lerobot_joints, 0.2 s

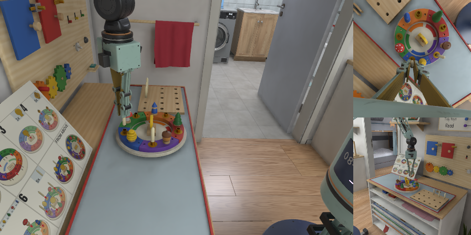R joints 19 51 98 -1 31 -59, 796 -272 145, 0 -1 -100, -64 77 0, 10. Torso joints 160. Base. Camera 669 435 557, -7 -85 -52, -100 5 6
{"j1.pos": 19.4, "j2.pos": 50.9, "j3.pos": 98.0, "j4.pos": -0.7, "j5.pos": 31.3, "j6.pos": -58.6, "grip.pos": 6, "t1.pos": 159.7, "forward.pos": 0.0, "left.pos": 0.0, "turn_left.pos": 0.0}

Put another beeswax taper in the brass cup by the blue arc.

{"j1.pos": 19.6, "j2.pos": 51.7, "j3.pos": 98.1, "j4.pos": 0.0, "j5.pos": 30.2, "j6.pos": -59.4, "grip.pos": 3, "t1.pos": 159.7, "forward.pos": 0.1, "left.pos": 0.1, "turn_left.pos": 0.0}
